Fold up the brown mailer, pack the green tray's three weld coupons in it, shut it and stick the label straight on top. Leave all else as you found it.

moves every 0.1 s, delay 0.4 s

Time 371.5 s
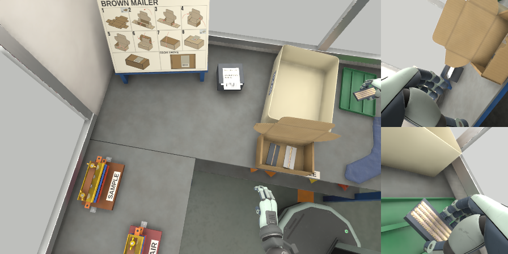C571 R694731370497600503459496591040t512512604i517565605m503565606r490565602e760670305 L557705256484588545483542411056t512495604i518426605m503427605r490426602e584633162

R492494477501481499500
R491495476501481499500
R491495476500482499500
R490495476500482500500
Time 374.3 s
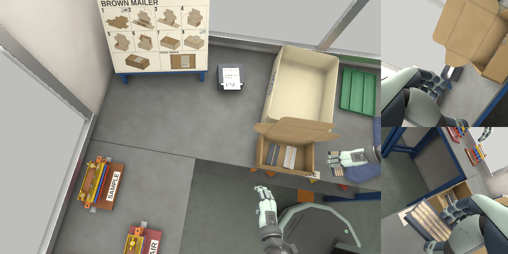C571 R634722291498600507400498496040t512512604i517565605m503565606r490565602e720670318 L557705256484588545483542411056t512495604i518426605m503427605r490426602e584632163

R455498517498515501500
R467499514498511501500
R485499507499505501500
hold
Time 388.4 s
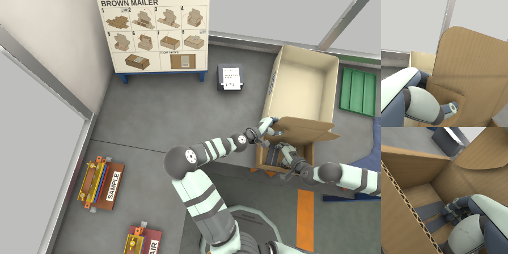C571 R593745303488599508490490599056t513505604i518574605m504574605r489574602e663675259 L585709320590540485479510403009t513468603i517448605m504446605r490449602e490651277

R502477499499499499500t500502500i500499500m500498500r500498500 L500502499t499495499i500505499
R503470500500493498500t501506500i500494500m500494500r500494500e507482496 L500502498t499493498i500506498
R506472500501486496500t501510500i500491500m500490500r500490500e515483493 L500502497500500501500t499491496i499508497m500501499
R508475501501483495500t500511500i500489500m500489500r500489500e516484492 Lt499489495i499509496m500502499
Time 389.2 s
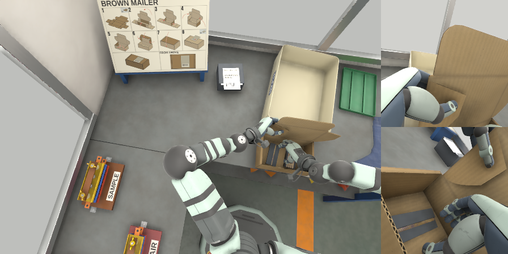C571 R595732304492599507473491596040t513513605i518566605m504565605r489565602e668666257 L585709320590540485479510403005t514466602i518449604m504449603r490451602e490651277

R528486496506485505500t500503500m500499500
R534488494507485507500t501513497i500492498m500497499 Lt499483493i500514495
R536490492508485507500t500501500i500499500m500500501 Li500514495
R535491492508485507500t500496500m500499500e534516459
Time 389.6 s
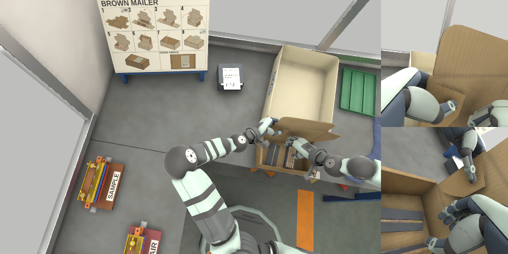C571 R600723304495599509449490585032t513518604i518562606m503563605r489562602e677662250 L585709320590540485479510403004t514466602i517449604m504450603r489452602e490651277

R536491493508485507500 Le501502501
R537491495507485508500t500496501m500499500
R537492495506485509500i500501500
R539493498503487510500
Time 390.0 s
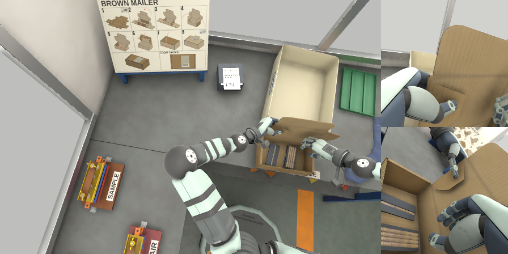C571 R617718302480596518431473567028t513520604i518559605m503561605r489562602e694667233 L585709320590540485480510403004t514466603i518450605m504450604r489452601e490651277

R543496501499488513500
R544497503496489514500
R542497503496489514500
R537497505497489513500
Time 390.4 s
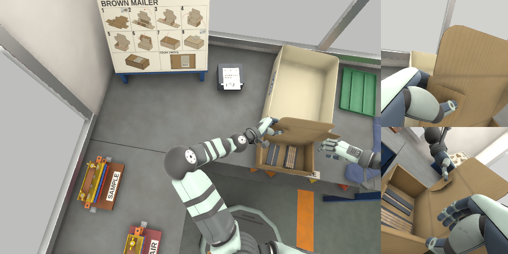C571 R631715301465592520424460551030t513518605i518560605m503561605r489562602e701670219 L585709320590540485480510403004t514466603i518450605m504450604r489452601e490652277

R532497509497490512500
R521497521
R511499531499498502500
R501499532
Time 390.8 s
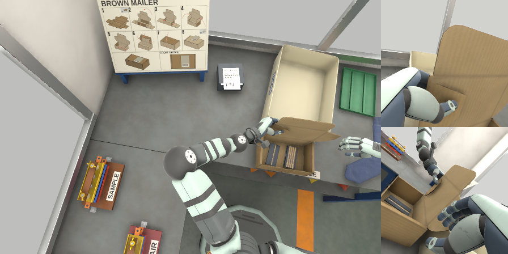C571 R649713302445583508426446541030t513518605i518561605m503561605r489562602e701672221 L585709320590540485480510403004t514466603i518450605m504450604r489452601e490652277

R492499526
R478499517 Lt498483492i499515494m500504499r501502500
R468500508
R476499502
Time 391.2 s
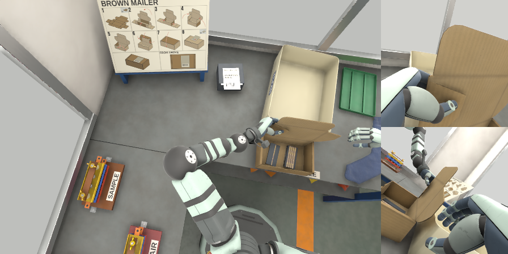C571 R655713314439579504427443538030t513518605i518561605m503561605r489562602e693672235 L585709320590540485480510403004t514466603i518450605m504450604r489452601e490652277

hold
hold
R500500499
R499500498
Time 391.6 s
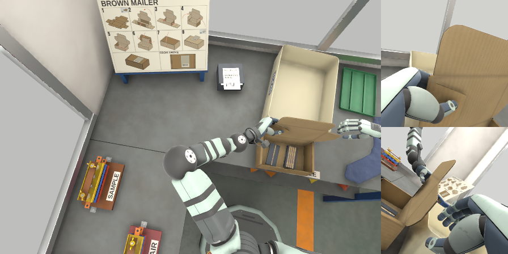C571 R644713319439580504427443538030t513518605i518561605m503561605r489562602e689673239 L585709320590540485480510403003t514466603i520450605m503451604r490452602e489652277

R497501490 L500503499
R495503481 L500504499
R495502479
R495500482
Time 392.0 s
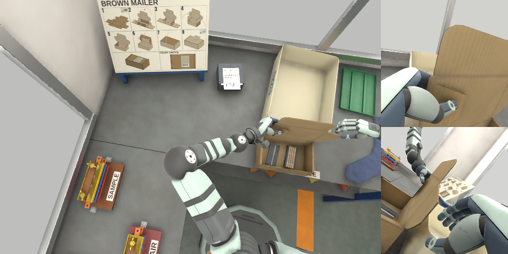C571 R644713319439579504427443538030t513518605i518561605m503561605r489562602e689673239 L585709320590540485480510403003t514466603i520450605m503451604r490452602e489652277

R493500483e508506488
R490500483e507507488
R486500483e506503488
R482500484e505502490
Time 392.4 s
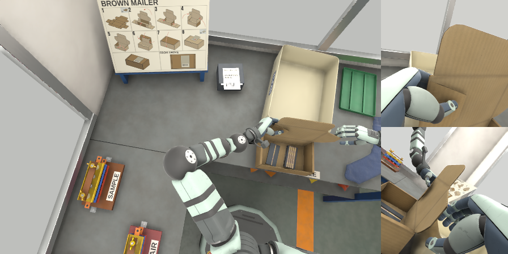C571 R642713310439580504428443538030t513518605i517561605m503561605r489562602e695674232 L585710320590540485480510403003t514467603i520450605m503451604r490452602e490652277

R478500487e503504495
R476500491
R477500497 Lt496483492m500504498r500503499
R480500500
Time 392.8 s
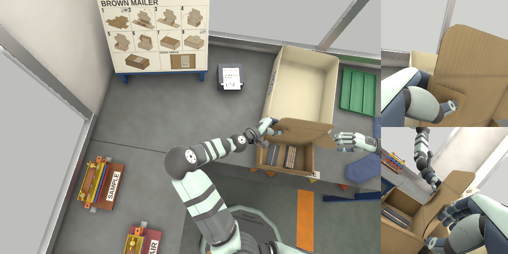C571 R636714304439579504428443539030t513518605i517560605m503561605r489562602e698676227 L585710320590540485480510403003t514467603i520450605m503451604r490452602e490652277

R487499501
hold
hold
Rm500503501
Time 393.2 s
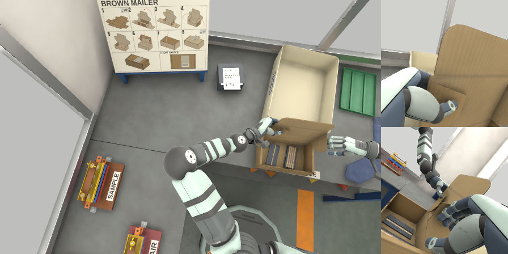C571 R628714302439579504428443539030t513518605i518560605m503559605r489562602e698677227 L585710320590540485480510403004t514467603i520451605m503451604r490453602e490652277

R499500499501500500500 L500504498
R498503496503500499500 L500504496504503499500
R497505491506500499500m500503500 L499504492508506498500
R497508489508500499500 L499505488511508497500
R498511488509500498500m501503500 L499506486513509496500
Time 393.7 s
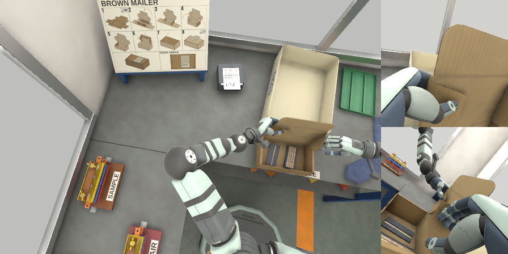C571 R626714303439579504428442538030t513518605i518561605m503559605r489562602e697677227 L585710320590540485480510403003t514467603i520451605m503451604r490453602e490652277

R498513488510500498500 L499508484515510496500i497515493
R498513489511500498500 L499509484515510495500
R498514490510500498500m500502501 L499511485515510495500
R499515491510500498500 L499513485514509495500
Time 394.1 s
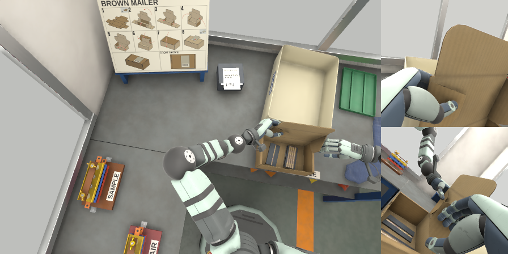C571 R625716299440579512427440533030t513518605i518561605m503560605r489562602e700679223 L584710317591538483472524407003t514467603i520450605m503452603r490454602e489657278

R503515492510500498500 L500514486514509495500
R509513493509499498500 L500515487514510495500
R518504492505497496500m499501500 L500517488514510495500
R524491490501495493500 L501517490513508495500t496481491i500513494m501503499r500501500
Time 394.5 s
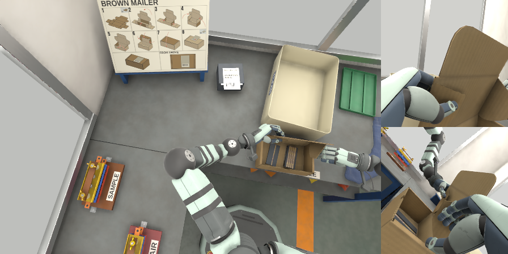C571 R625722295443578524425438524031t513518605i518561605m504562605r489562602e701681218 L584712311591535479463546419003t513467603i517451604m503452603r490454602e489665279

R516477489499493492500m499500500e505483494 L501512494508505498500
R505466489498492492500m500498500e503481498 L502507497
R499459488498492491500e500477499 L501503499500501500500
R496455486498492490500e500473502 Li500511496m500503499
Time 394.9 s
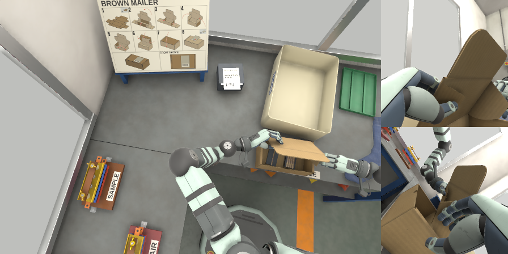C571 R630725292446578531422440515031t513518605i518561605m503562606r489561602e703679213 L583716306591532474459566437004t513468603i517452604m503452603r490454602e493674282

R494456486498492490500e497476506
R491462489498492490500
R482473495498492491500
R472486499498493492500
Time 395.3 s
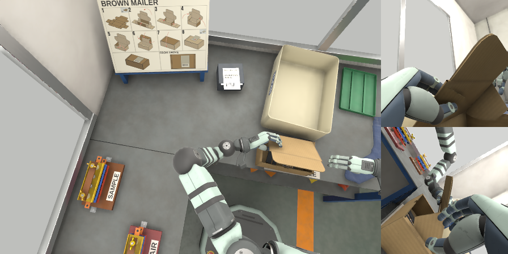C571 R633708286455586523412453506031t513518605i518561605m503561606r489561602e704669212 L583718305591532473458570442004t511468603i517452604m504451603r490452602e494676282

R461493503499493492500
R454496504499492491500
R452497504498492491500 Lt499481491i500512495r500504498
R451497505498492490500
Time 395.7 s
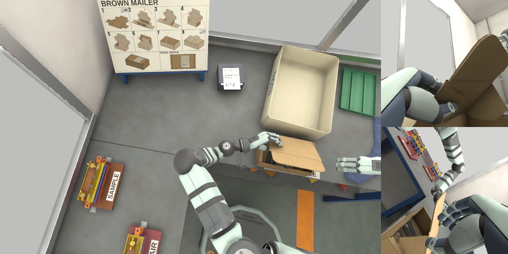C571 R625696283465592515406465496030t513518605i518561605m503561606r489561602e701660220 L583718305591532473458570441004t511468603i517452604m504451603r490451602e494676282

R452497505499492490500e459483541
R454499503499493491500
R467506496501496495500
R482514489503498498500
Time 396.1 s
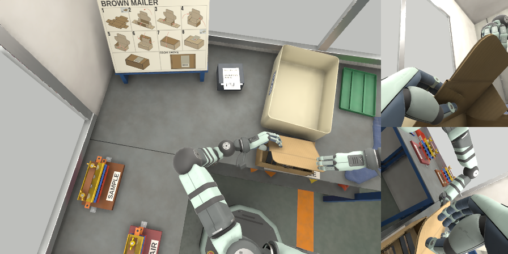C571 R608695285475596510404477487030t513518605i518561605m503561606r489561602e688652238 L583718305591532473458569441004t511468603i518452604m504451603r489451602e494676282

R491519486504500500500 Lt500480491i499513495m500505498r501503499
R493521487504500500500
R495524490504500499500m500501500
R497526494505500499500 Lt501480492i499508497m500502500r500502499
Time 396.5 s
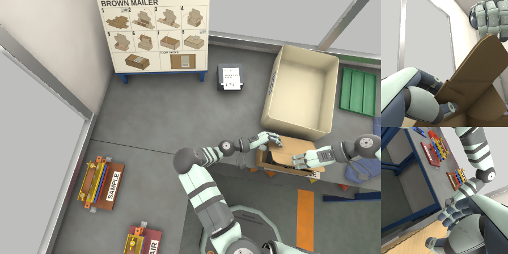C571 R590698284486599509403488478030t513518605i518561605m503560606r489561602e677649247 L583718305591532473458569441004t511468603i518452604m504451603r489451602e494676282

R500527499507500499500t501501500e502516503 Lt502483494i499504498m500501500
R502526503509500499500 Lt504481493
R503525508510500499500 Lt506478491i500505498
R503523513511500499500t498498500 Lt508476490i500506498m500502499
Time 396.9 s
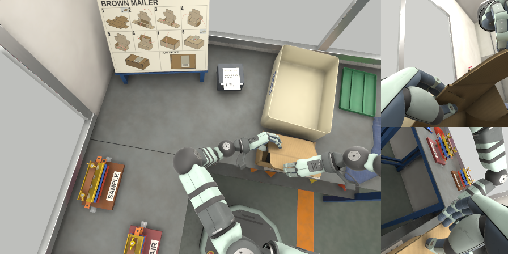C571 R588706281487598514403490478031t512517605i518561605m503560606r489561602e677653248 L583719305591533473458569441004t509470604i518455603m504452603r490451602e494676282

R504520517512500498500 L500498498t508476489i500508497
R504517518512500498500t496498500 L500499497501501500500t508476490m500504499
R502516510508499499500 L500504494505503498500t508477490i499509496m500504498
R501516501t495498500 L500508492510506496500t508477490e504523499
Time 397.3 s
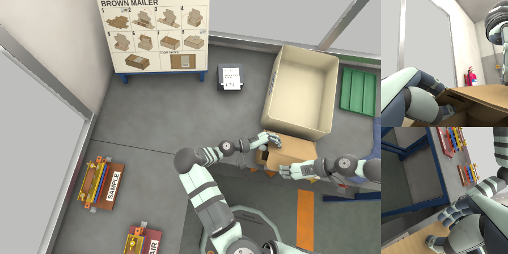C571 R588717283489596527403495477028t515520604i518561605m503561605r489561602e678658249 L583719305591532473458569441004t507470604i517454604m504451604r489450602e494676282

R501515496t495497500 L500511491512507495500t508477490e503528497
R500512494 L500512492511507495500e504528496
R500503491 L501510493507505497500e506521498
R499495488t497496500 L501507494504503499500e503514498
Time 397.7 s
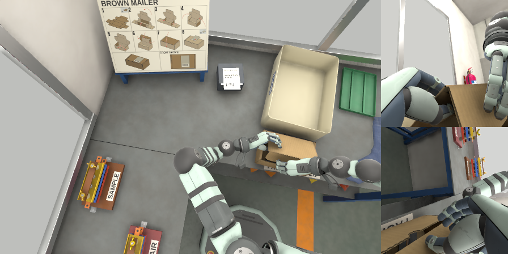C571 R589724289490591539403500476029t515519604i518561605m503561605r489561602e677661250 L583720305591531472458573446004t509469604i518453604m504451604r489450602e495680282

R500494491t499498500 L502505495502502500500t509478490
Rt502500500
Rt502502500
hold
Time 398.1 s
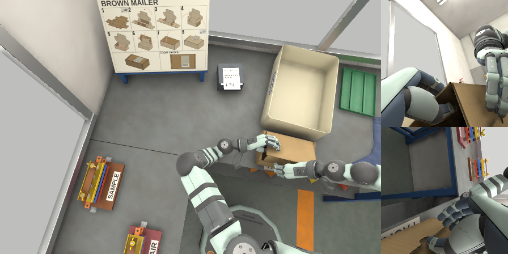C571 R589727286490591540403500476030t511518604i518561605m503561605r489561602e678662250 L582723303591529470461583460004t509468604i517453604m504450603r489450602e496688281

R502497498499501500500t501499500i500502500m500502500r500502500 L501503496499501502500t507483493i500508497m500504499r500502500
R510488493494505501500t501495500i500505500m500505500r500505500 L500502496502502508500t502494498i500503499m500501500r500501500
R519479488489510501500 L498500496505503514500t500501500i499500500m500499500r500499500
R528479492487512501500e516491483 L496499496507503517500i500499500
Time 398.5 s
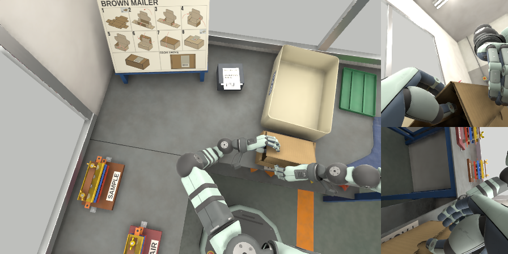C571 R588726285490591539403500476031t512518604i518561605m503561605r489562602e678662249 L582723303591529470461584462004t510468604i517452604m504450603r489450602e496689281

R533484499486512501500t500499500e518496482 L494499496508503517500t500499500i500501500r500501500
R537488504485512501500e517497482 L493498498508503517500t500499499i500502499r500501500
R538489505486511501500e513495483 L493498499508502517500t500500499i500501499m500500499r500499499
R538490506486511501500e511496485 L492498500508502517500t501503499i500498499m500497499r500495499
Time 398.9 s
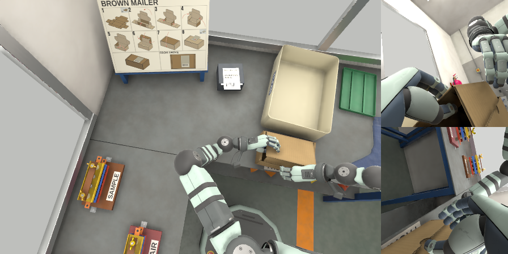C571 R596720281493596528401497488040t513513604i518565605m503565605r489566602e684658244 L581723302584545470447579469009t510470604i517449605m504448604r489448602e494678282

R538490506486512501500e509497487 L492498499509501517500t502501499i500500499m500499499r500496499
R538490506486512500500e508496489 L492498500509501517500t502505500i500498499m500496500r500494500
R535491505487511500500e506498492 L491499500509501517500t502504500i500498499m500495501r500496501
R522494503492507500500e501498497 L490499500508501516500t502507500i500495499m499491501r500494501
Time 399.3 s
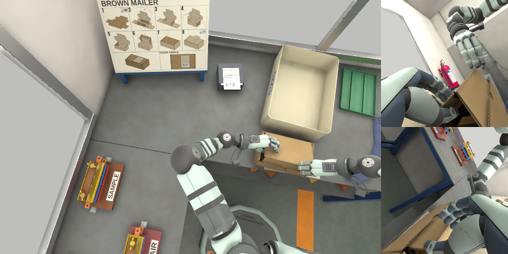C571 R612715283495600507400494507040t513513604i518565605m503566605r489566602e690657236 L578723302569567474428567480019t510475604i517444605m504444604r489447601e493661281

R508497500497502500500 L490499500508502515500t502504500i500498499m499494500r500496501
R500499499 L489499500507502515500t501505500i500496499m500495500r500494500
L489501500507502514500t500506500i500495500m500494500r500492500
L493505499506504509500t499509500i500493500m500492500r500490500
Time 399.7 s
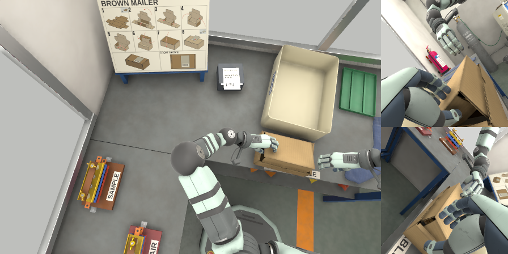C571 R627711285494599490403496523040t513513604i518565605m503566605r489566602e693656232 L573723303548586484412547490034t513482604i517435605m503436605r489439602e495646278

L497510498504505504500t499508500i500494500m500492500
L499513498503506502500t500505500m500496500
L500513498503506501500m500499500
L500513497502506501500i500501501
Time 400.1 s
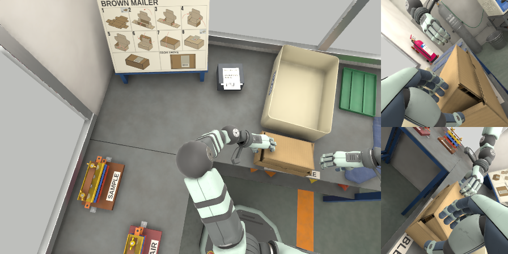C571 R626711285494599490403496522040t513513604i518565605m503566605r489566602e693655232 L569724303533594491406533497048t513488604i517427604m503429605r489431602e500636276

L500511497502506501500i500503501m500501501
L500507498i500504501
L501501498501501500500m501502501
L500492498i500502500
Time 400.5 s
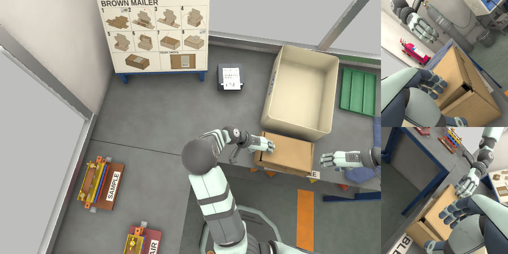C571 R626711285494599490403496522040t513513604i518565605m503566605r489566602e693655232 L568731303530595492405531507056t513493604i517424605m503425605r489428602e503638279

L500485499
L500487499
Lm500501499
hold
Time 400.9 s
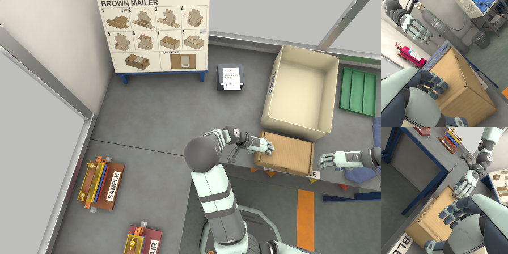C571 R626711285494599490403496522040t513513604i518565605m503566605r489566602e693655232 L568730303530595493405531509054t513493604i517428605m504427606r489428602e504638279

hold
hold
hold
L501499499
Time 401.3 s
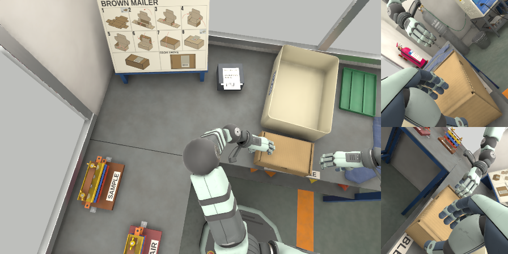C571 R626711285494599490403496522040t513513604i518565605m503566605r489566602e693655232 L568727303530595492405531509053t513493604i517428605m504428605r489428602e503636278

hold
L501500500
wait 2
R501502504 L494495506505505503500t500498500i500502500m500502500r500502500
R502504510499501500500 L489491513510510507500t500494500i500505500m500505500r500505500
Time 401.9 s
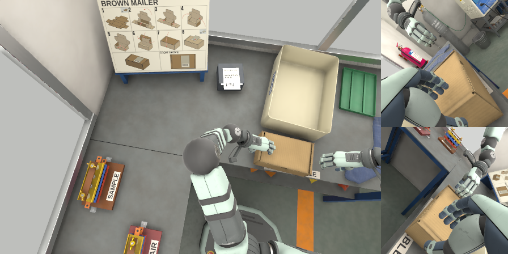C571 R626711285494599490403496522040t513513604i518565605m503566605r489566602e693655232 L569727303530595493405531509053t513493604i517428605m504428605r489428602e503636278

R502504513 L487490516512512509500t500491500i500508500m500508500r500508500
R502504513 L488491517512512509500t500489500i500510500m500510500r500510500
R503504512 L489493518512512509500t500498500i500501500m499500500r500505500
R502503512500501500500 L490494519512512509500t500490499i500505499m500502500r500505500
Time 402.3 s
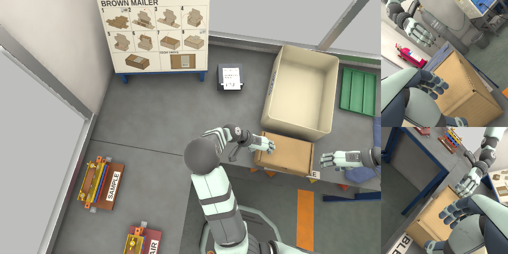C571 R627712287494599490403496523040t513513604i518565605m503566605r489566602e692655234 L567726305527596496405527515051t513492604i517429605m504429605r489429602e506634277

R502503512 L493496519512512509500t499500500i500503500m500502500r500502500
R502504512 L495498520513512509500t500497500i500504500m500505500r500503500
R503504512499501500500 L497501521513512508500m500504500
R503503512 L498502522512512508500t501491498i500504499m500501499
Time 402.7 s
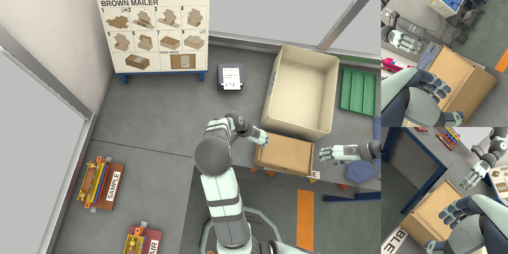C571 R628714293493599489403496524040t513513604i518565605m503566605r489566602e689655237 L561723315513598512408507538034t513483604i517437605m503435605r489438602e513628276

R502503513 L497502522512512509500t500501500i500501500m500501500
R502504511 L497502522513512509500t500498500i500502500m500501500
R501502506 L498502522513511508500t501492498i500505499m500503500
R500500501500501500500 L498502522512512509500t500502500i500499500m500499500
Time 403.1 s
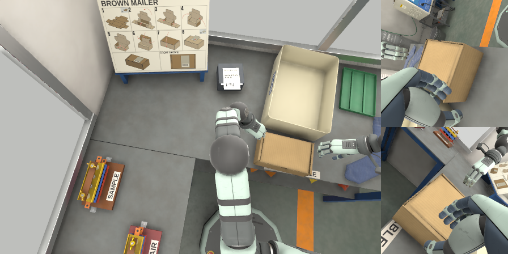C571 R629716298493599488403496525040t513513604i518565605m503566605r489566602e686655241 L559723324505596527415490553027t513480604i517441605m504440605r489441602e522627278

L497502522512512509500t500504501m500500501
R500499498500500500500 L497502522512512509500
R500499499 L497502522513512508500
L497502522513512508500
